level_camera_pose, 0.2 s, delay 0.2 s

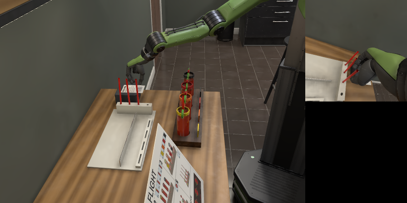R -113 616 1123, -3 100 -5, -88 0 48, 24, tips 15 27 124, 24 66 125, 6 66 126, -10 40 66. Base. Camera 1644, -3 55 84, 100 6 0
R472654531497600495412500548024t500500500i500500500m500500500r500500500 B500500500

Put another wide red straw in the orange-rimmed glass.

R472654531497600495412500548013t500505500i500495500m500494500
